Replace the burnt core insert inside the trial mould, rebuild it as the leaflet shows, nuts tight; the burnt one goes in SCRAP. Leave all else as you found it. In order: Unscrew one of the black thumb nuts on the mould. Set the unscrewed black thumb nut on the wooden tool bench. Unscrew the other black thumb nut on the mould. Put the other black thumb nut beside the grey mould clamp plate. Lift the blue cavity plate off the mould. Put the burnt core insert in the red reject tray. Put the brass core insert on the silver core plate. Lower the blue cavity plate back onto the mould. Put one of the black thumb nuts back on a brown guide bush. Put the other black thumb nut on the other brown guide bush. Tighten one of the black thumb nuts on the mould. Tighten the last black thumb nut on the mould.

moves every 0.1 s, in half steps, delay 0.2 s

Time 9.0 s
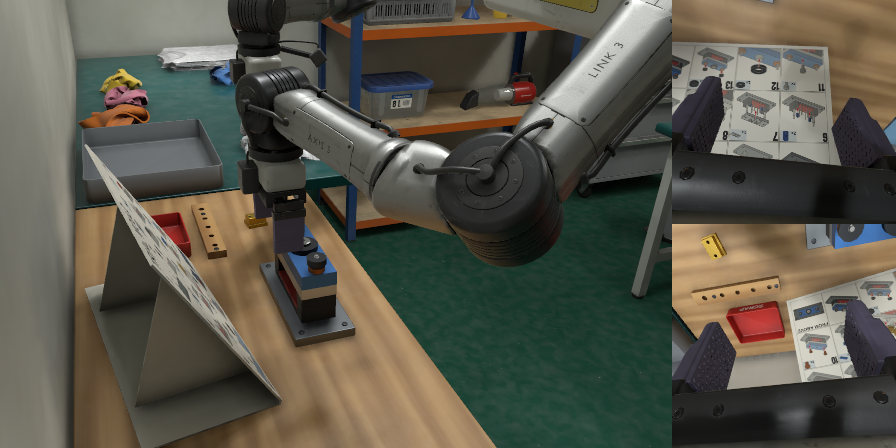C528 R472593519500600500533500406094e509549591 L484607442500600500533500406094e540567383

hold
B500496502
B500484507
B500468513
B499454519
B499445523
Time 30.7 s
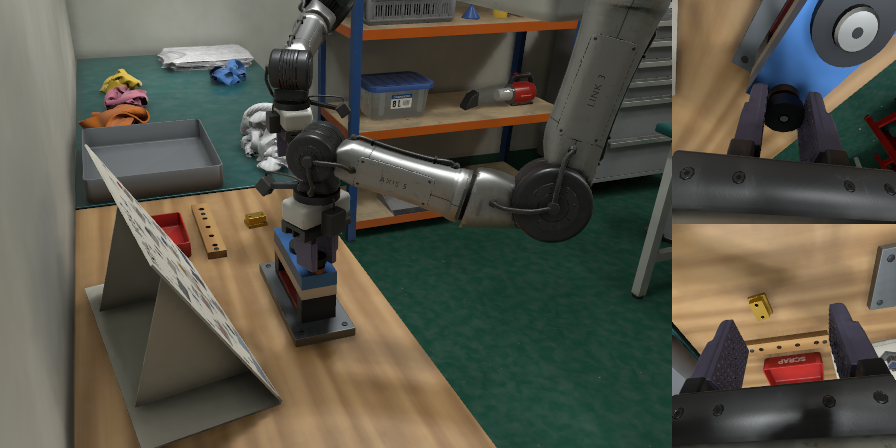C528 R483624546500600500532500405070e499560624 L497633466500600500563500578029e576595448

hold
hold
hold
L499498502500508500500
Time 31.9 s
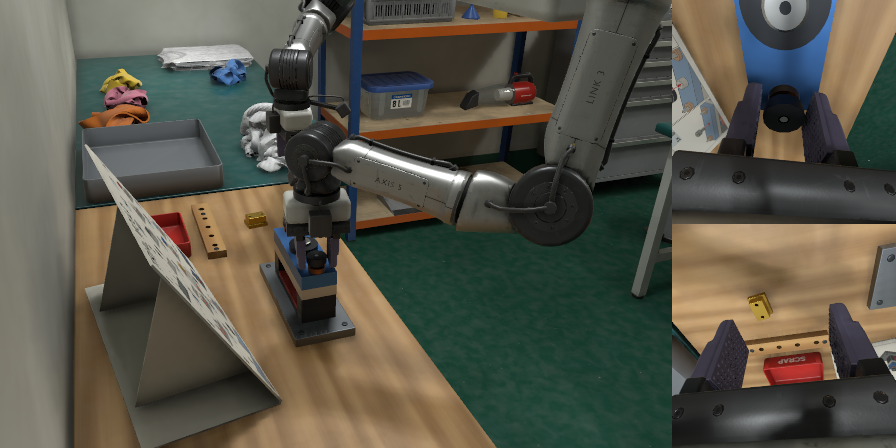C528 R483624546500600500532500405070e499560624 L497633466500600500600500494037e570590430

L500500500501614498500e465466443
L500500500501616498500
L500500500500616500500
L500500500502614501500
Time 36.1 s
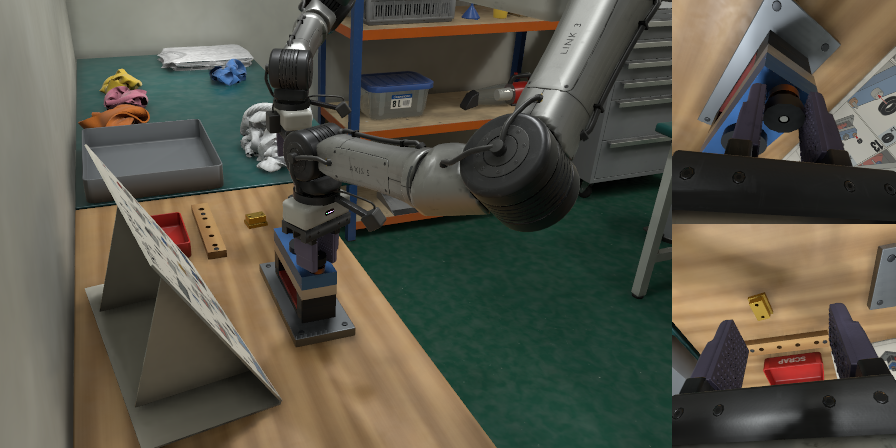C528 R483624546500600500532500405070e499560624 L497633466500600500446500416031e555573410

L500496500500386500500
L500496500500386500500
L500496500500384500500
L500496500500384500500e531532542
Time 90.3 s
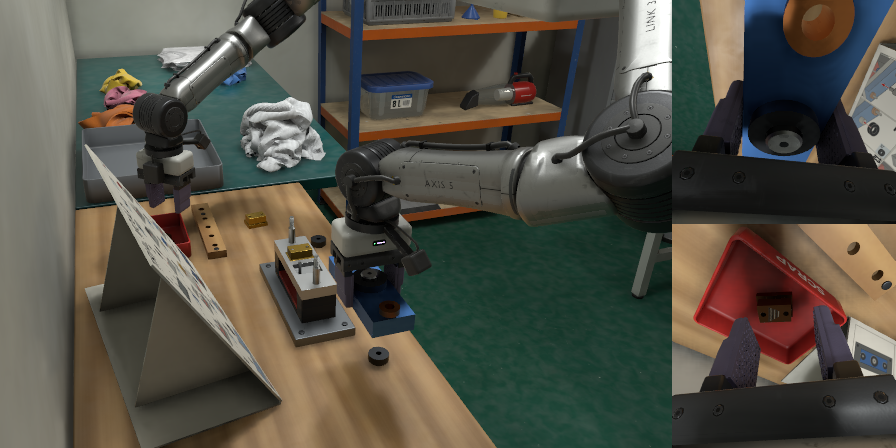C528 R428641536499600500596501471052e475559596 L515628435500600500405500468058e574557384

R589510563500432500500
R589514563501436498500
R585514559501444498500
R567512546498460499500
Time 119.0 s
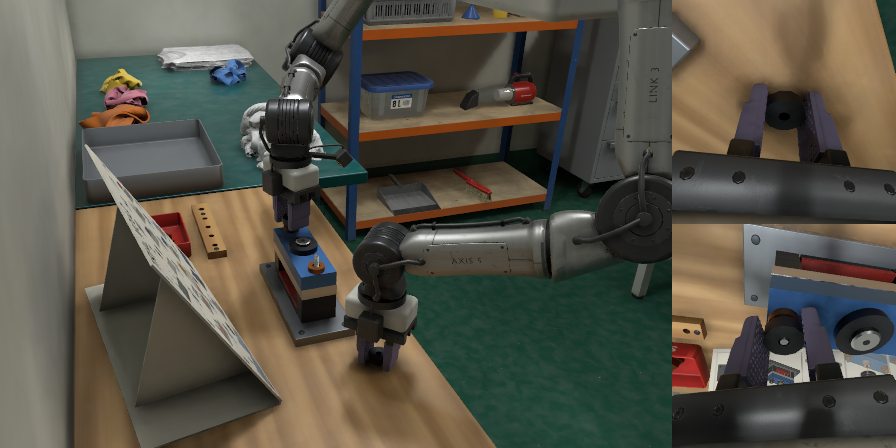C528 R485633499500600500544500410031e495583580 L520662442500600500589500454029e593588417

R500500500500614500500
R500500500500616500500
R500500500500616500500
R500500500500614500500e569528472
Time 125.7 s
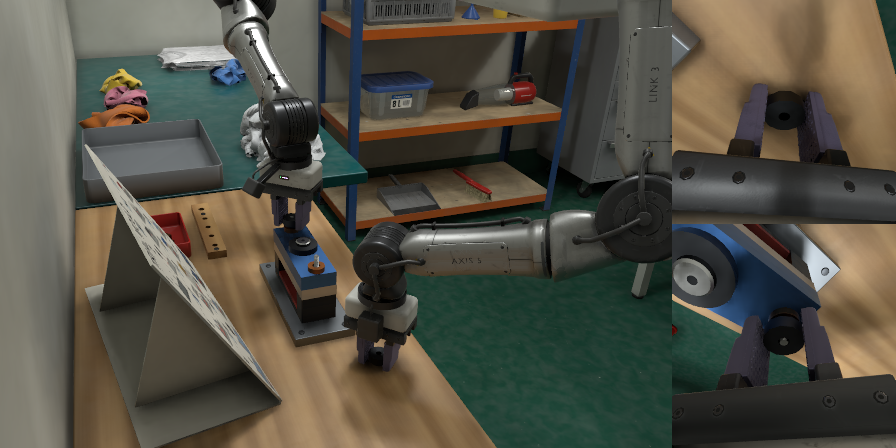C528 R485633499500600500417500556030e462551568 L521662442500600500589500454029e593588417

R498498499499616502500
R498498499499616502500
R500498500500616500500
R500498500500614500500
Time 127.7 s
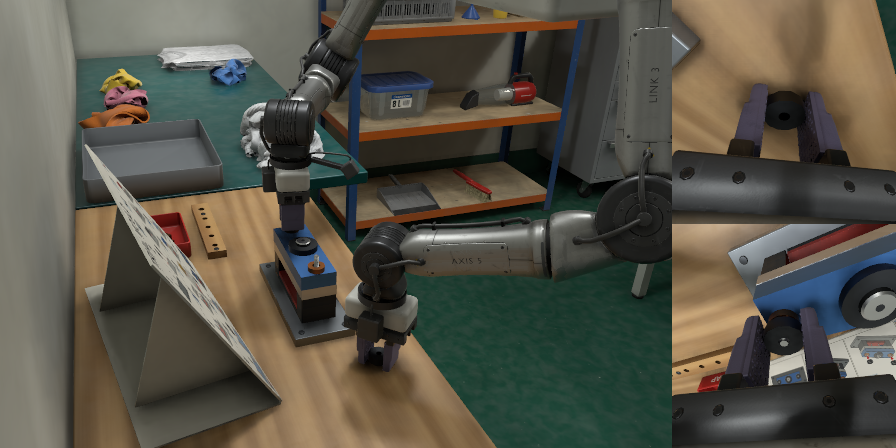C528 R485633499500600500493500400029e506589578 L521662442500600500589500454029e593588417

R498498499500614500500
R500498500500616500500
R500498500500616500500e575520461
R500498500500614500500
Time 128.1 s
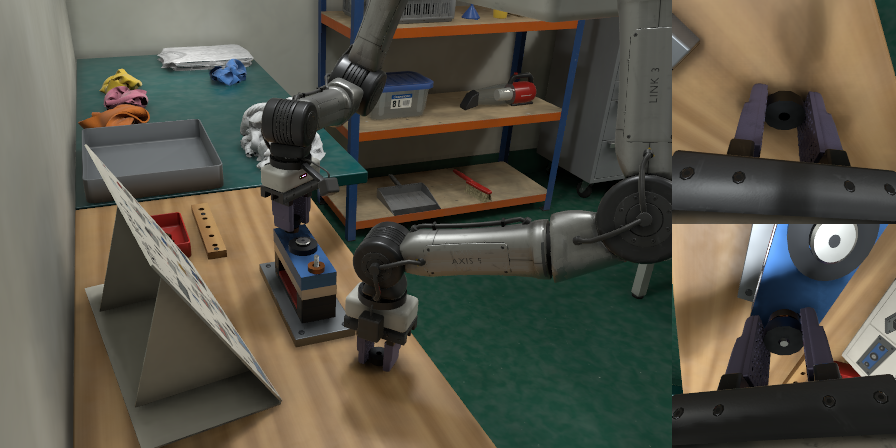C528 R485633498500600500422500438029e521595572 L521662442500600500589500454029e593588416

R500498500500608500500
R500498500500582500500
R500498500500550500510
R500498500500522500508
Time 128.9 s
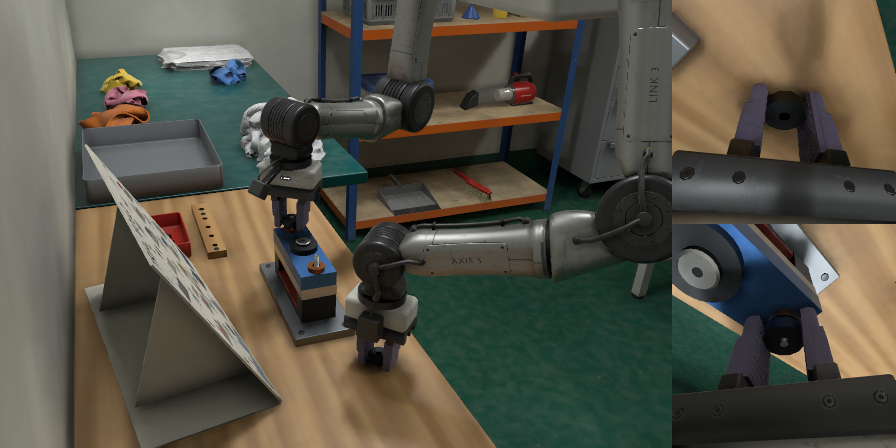C528 R485633499500600500404500528034e537597561 L520662442500600500589500454029e593588417

R500500500500492500500
R500500500500454500500
R498500499500412500500
R497500501500390500500
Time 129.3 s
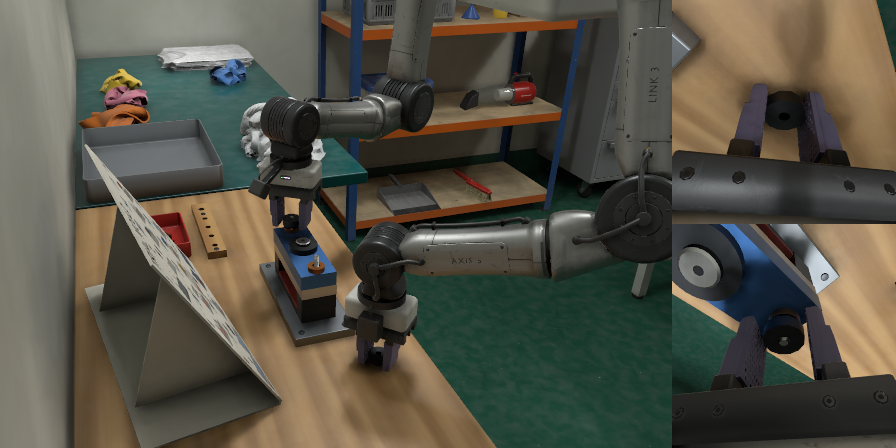C528 R485633499500600500403500522037e535597563 L520662442500600500589500454029e593588417

R499500502500384500500e423486549
R502500501500384500500
R500500500501384498500
R500500500501386498500e424472532
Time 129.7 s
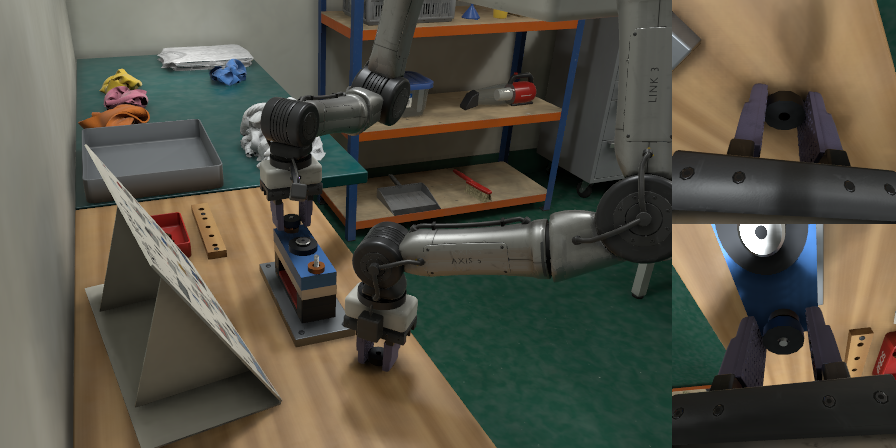C528 R485633499499600500416499446037e520594572 L520662442500600500589500454029e593588416

R499500502500386500500
R499498502500386500500
R500498500501384498500
R500500500501386498500
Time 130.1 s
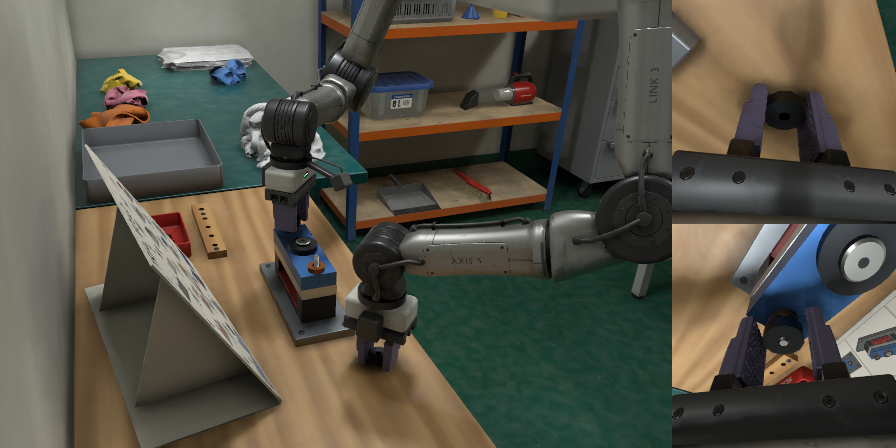C528 R485633499499600500483500401037e505588578 L520662442500600500589500454029e593588417

R500500500499386497500
R500500500498386499500e439460506
R498500499500384500500
R500500500500386500500
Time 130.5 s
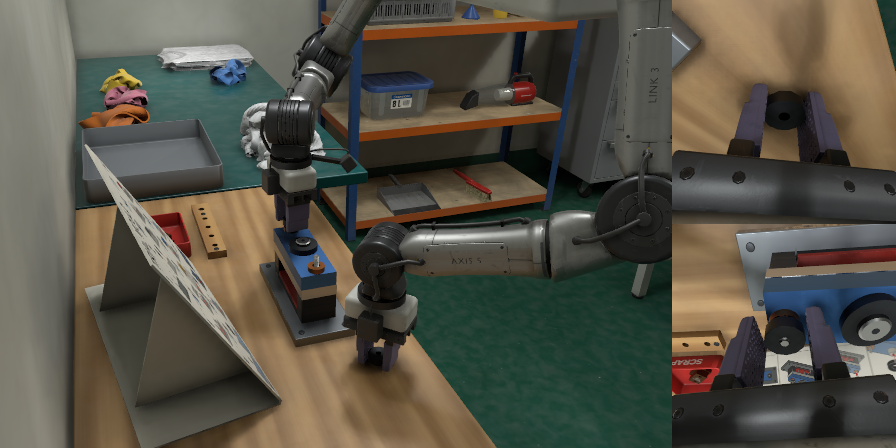C528 R485633499500600500562500421037e493581580 L520662442500600500589500454029e593588417

R500500500501386498500
R500498500501386498500
R500498500500384500500
R500500500500384500500
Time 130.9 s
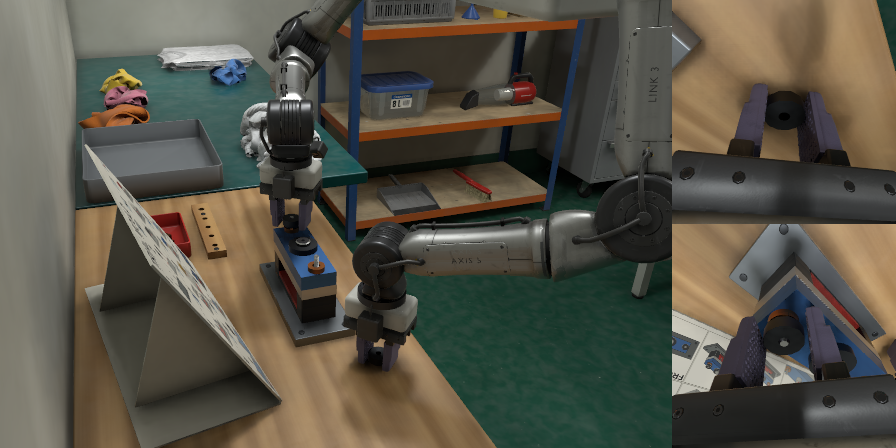C528 R485633499500600500600500493037e482573579 L520662442500600500589500454029e593588417

R500500500500386500500
R500500500500386500500
R500500500500384500500
R500500500501384498500
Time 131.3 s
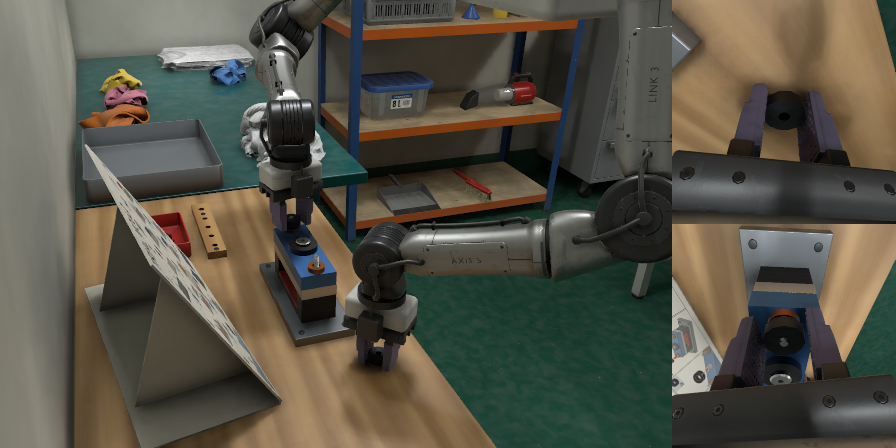C528 R485633499499600500572501569037e474566577 L520662442500600500589500454029e593588417

R500498500500386500500e463460480
R500498500500386500500
R500500500500386500500
R500500500500384500500
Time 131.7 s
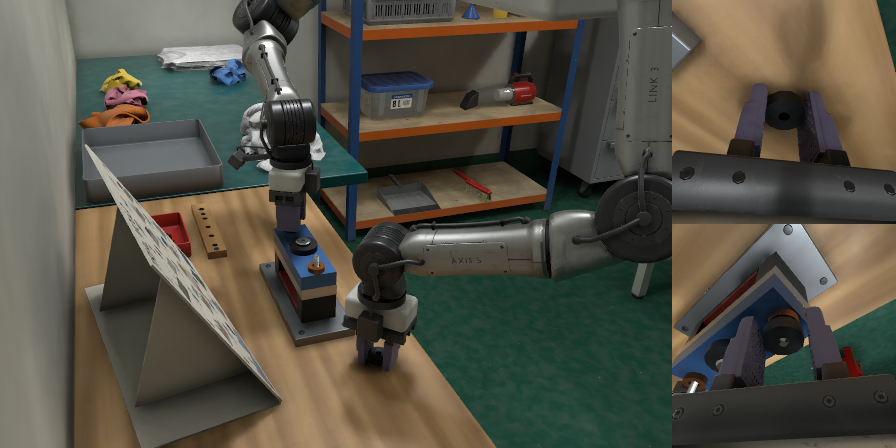C528 R485633499499600500497500600037e467558573 L520662442500600500589500454029e593588416

R500500500500384500500
R500498500500386500500
R501500498501386498500
R500500500501384498500
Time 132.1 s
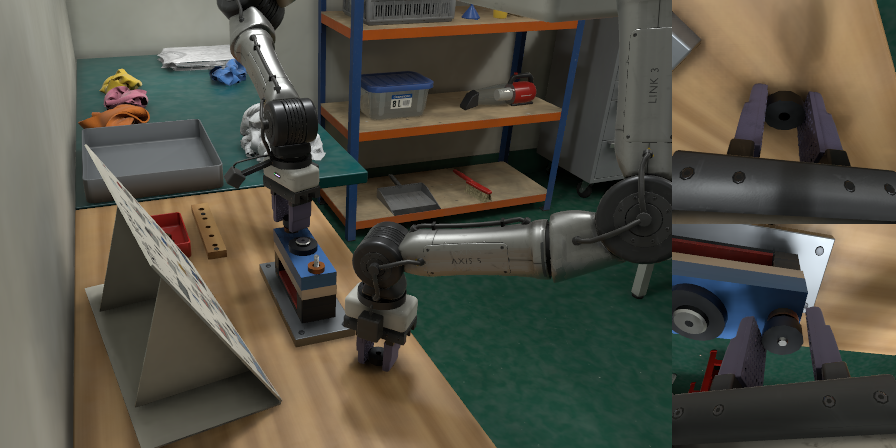C528 R485633499499600499424500565037e461550568 L520662442500600500589500454029e593588416

R500500500500390500483
R500498500500418500500
R500500500500450500500
R500500500500478500500
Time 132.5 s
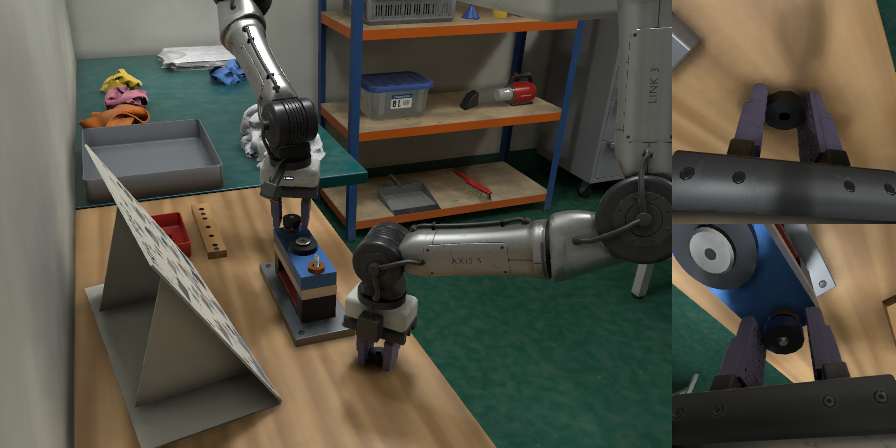C528 R485633499500600500400500491037e458543562 L520662442500600500589500454029e593588416

hold
R500500500500500500500
hold
hold
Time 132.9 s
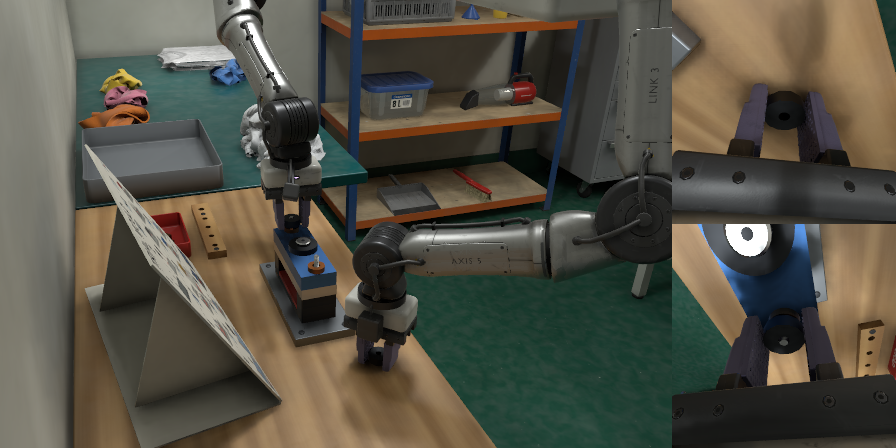C528 R485633499500600500403500476031e457542561 L520662442500600500589500454029e593588416

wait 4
R500502500
hold
hold
R500502500500546500500
R500502500500592500500
R500502500500614500500
R500502500500616500500
R500502500500616500500
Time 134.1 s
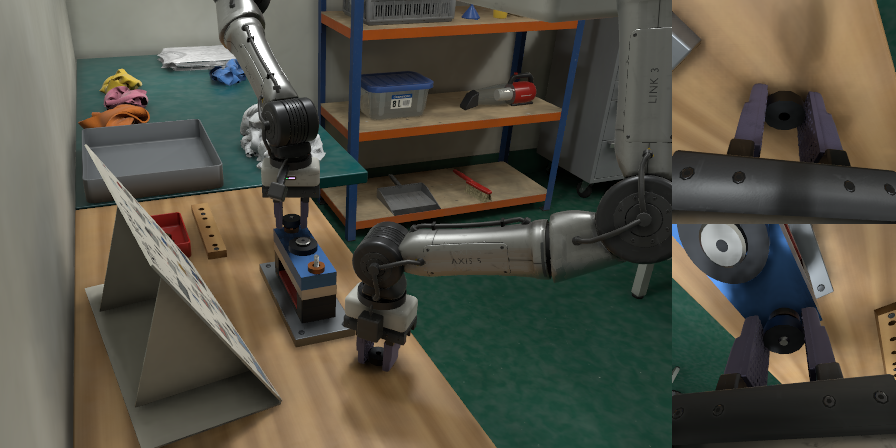C528 R485633499500600500401500517031e460547565 L520662442500600500589500454029e593588416

R498502499500616500500
R498502499500616500500
R498502499500616500500
R498502499500616500500
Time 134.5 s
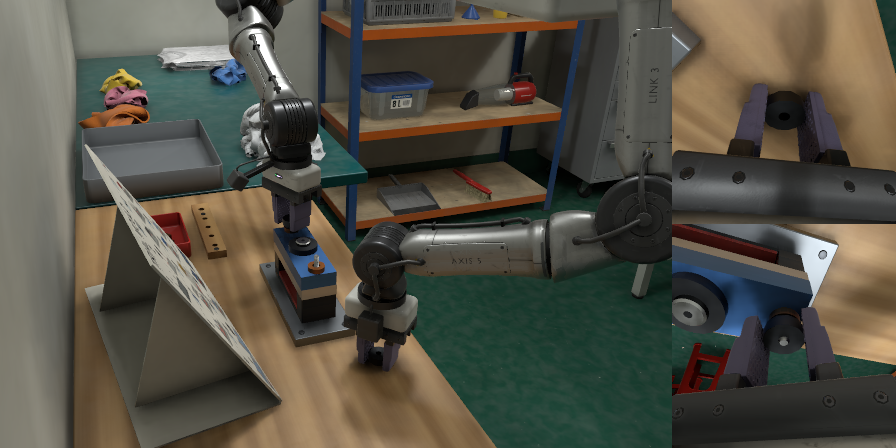C528 R485633499500600500446500584031e465556571 L520662442500600500589500454029e593588416

R498502499500616500500
R497502501500616500500
R497502501500616500500e530532517
R499502502500616500500
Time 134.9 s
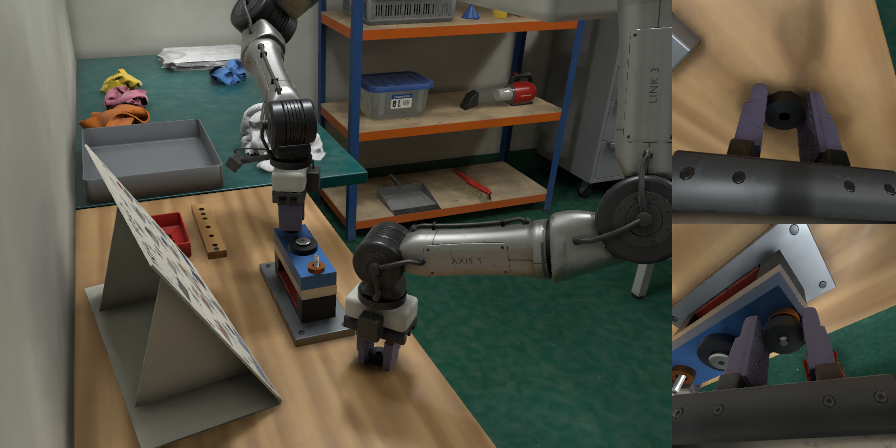C528 R485633498500600500527500596031e471563576 L521662442500600500589500454029e593588416

R499502502500616500500
R499502502500616500500
R499502502500614500500
R499502502500614500500
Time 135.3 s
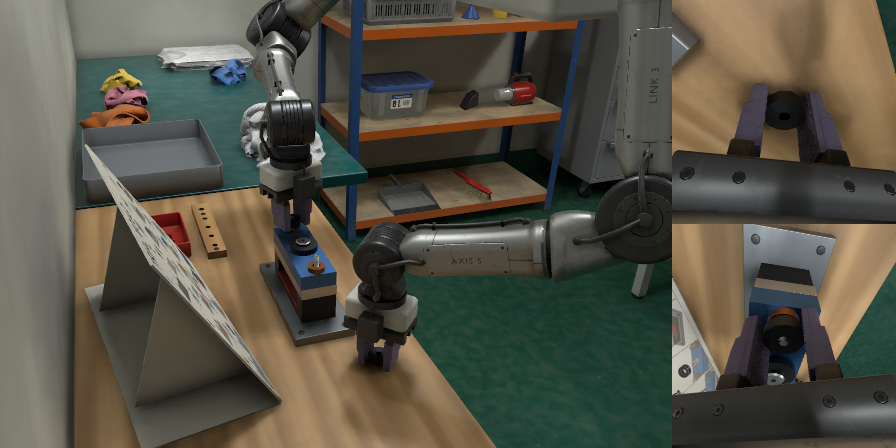C528 R485633498500600500590500544031e479571578 L520662442500600500589500454029e593588416

R499502502500616500500
R499502502500616500500
R499502502500614500500
R500502500500614500500e549532499
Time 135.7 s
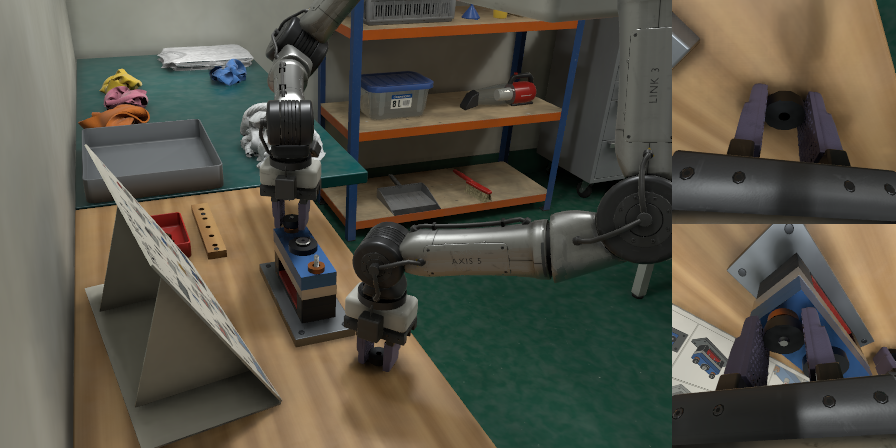C528 R485633498500600500593500463031e489579580 L520662442500600500589500454029e593588416

R500502500500614500500
R500502500500616500500
R500502500500616500500
R500502500500614500500
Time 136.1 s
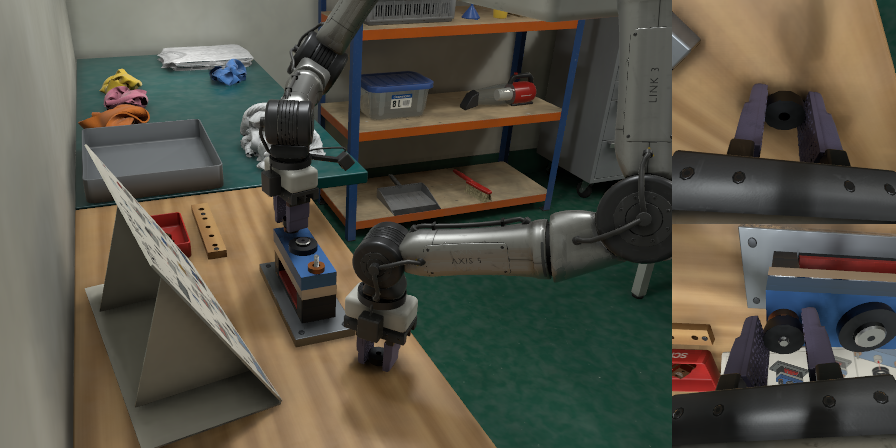C528 R485633498500600500536500407031e500586579 L520662442500600500589500454029e593588417

R500502500500614500500
R500502500500616500500e567528477
R500502500500616500500
R500502500500616500500
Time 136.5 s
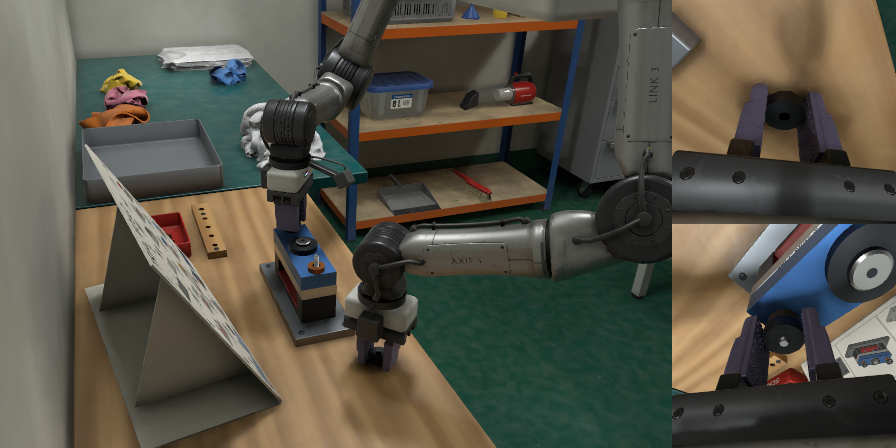C528 R485634499500600500455500411031e514592575 L520662442500600500589500454029e593588417

R501502498500610500500
R501500498500570500500
R501500498500526500500
hold
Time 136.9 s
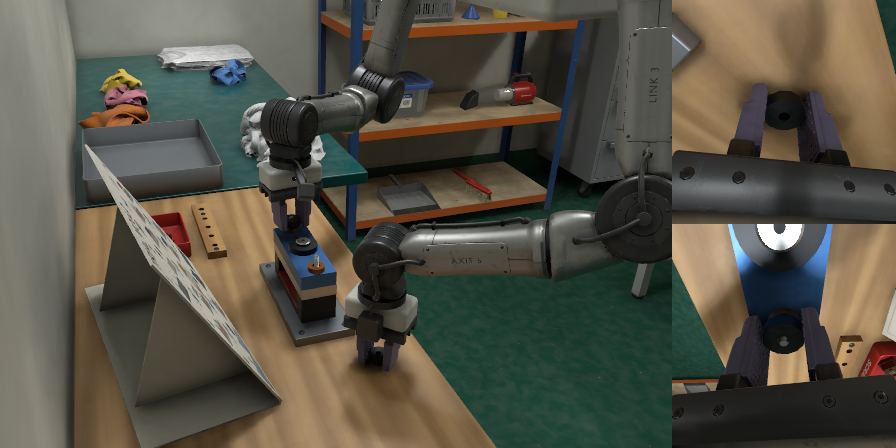C528 R485634499500600500405500469029e528596568 L520662442500600500589500454029e593588417

hold
hold
hold
R501500498500502500521
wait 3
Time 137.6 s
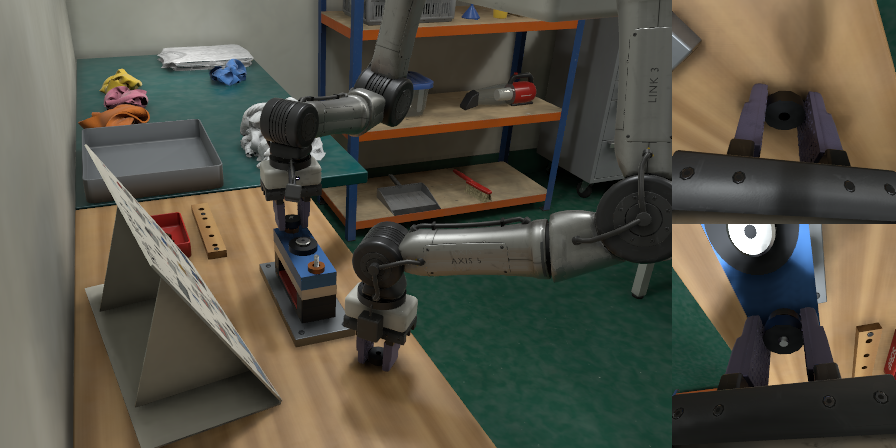C528 R485634499500600500404500473029e528596568 L520662442500600500589500454029e593588417

hold
hold
hold
hold
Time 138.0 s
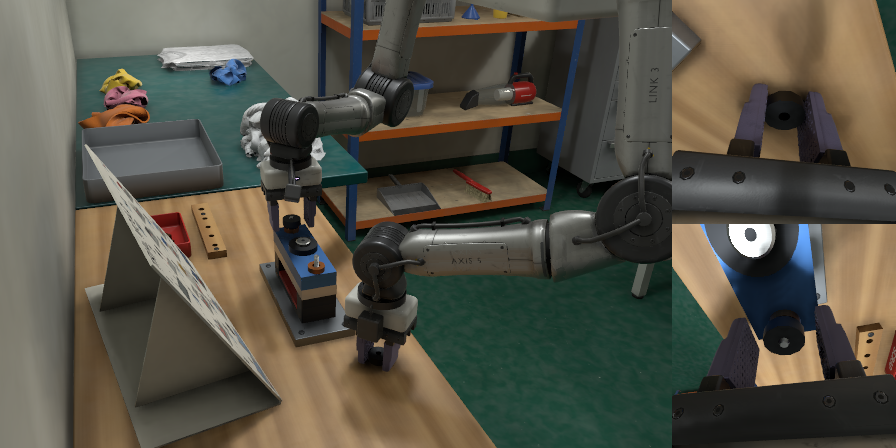C528 R485634499500600500404500473050e528596568 L520662442500600500589500454029e593588417

R500488500e492498503 L499488502500496500500
R500464500e488498503 L496464505500488500500
R497448516500492500520 L487438514500468500500
R495442542500482500500 L475420524500444500500e495510520
R495452575502472501500 L465418536500426500500e485518540
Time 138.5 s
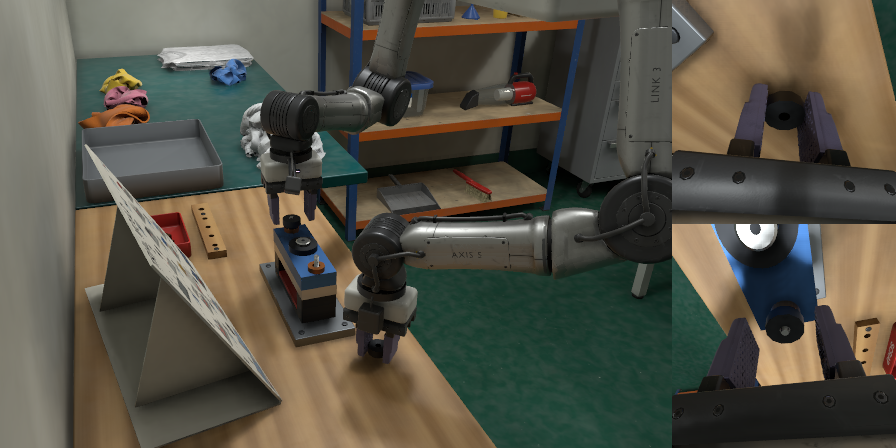C528 R485627499500600499404500472050e526596569 L519655443500600500593500464029e594588417

R493464597502462501500 L460426541500418500500e477522556
R493478606500456500500 L459434542500416500500
R494486608501454498500 L458438542500416500500
R492492607501456498500 L453440546500416500500
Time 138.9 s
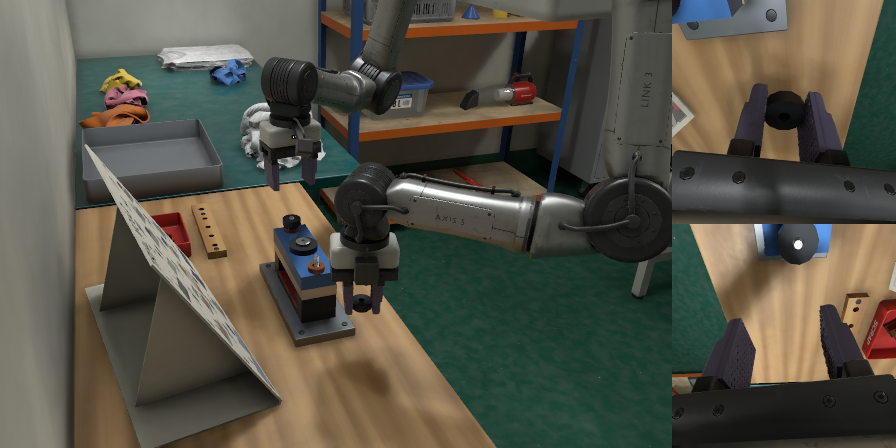C528 R484619518499600500414499448066e523592587 L512639451500600500598500520029e590592427

R490494607500458500500 L447442550500416500500e448516588
R492498594500466500500 L448456552500426500500
R496500572500478500500 L453478546498444499500
R499500544500490500500 L466500533498462499500
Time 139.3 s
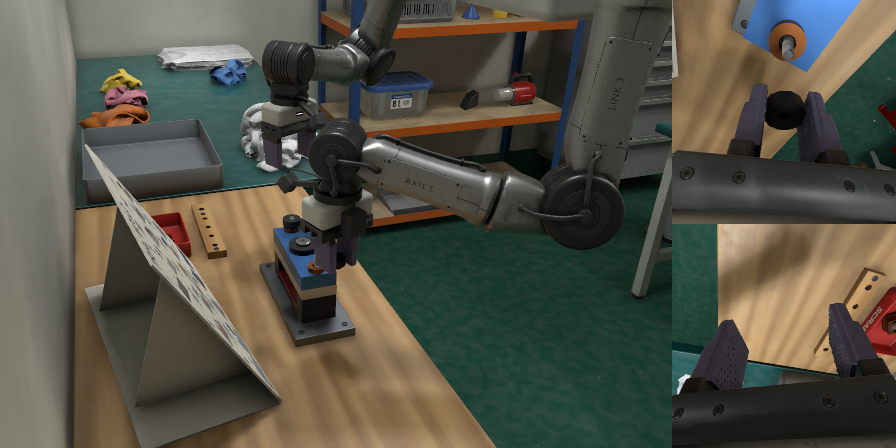C528 R482618539500600500433500425070e521582611 L501627461500600501570500571029e581596446

R500500518500496500500 L481518515500480500500
L496522505500492500500
L501516498
hold
